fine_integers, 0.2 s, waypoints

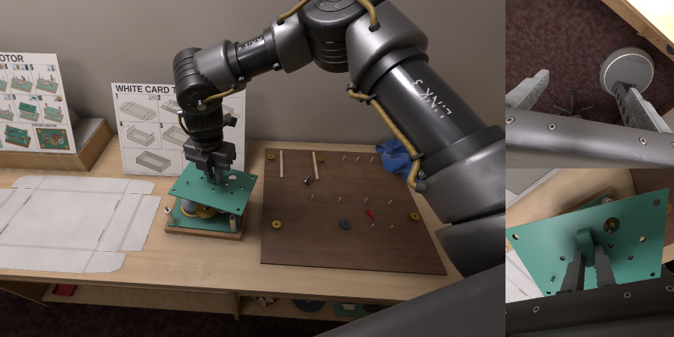R 538 -45 162, -1 0 -100, -59 -81 0, 16. L 296 459 312, 0 0 -100, 0 -100 0, 110. Base. Head -17 48. Camera 126 -22 652, 64 -19 -75, -29 -96 0
53841,-4467,16241,29884,-9673,-148,1561,29571,45901,31167,-31410,-6,1,11000,0,0,0,-2945,8420

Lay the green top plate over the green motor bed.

54407,-1475,15547,30724,-6900,-59,0,29528,45850,31164,-31418,-5,-1,11000,-2,0,3,-2955,8423
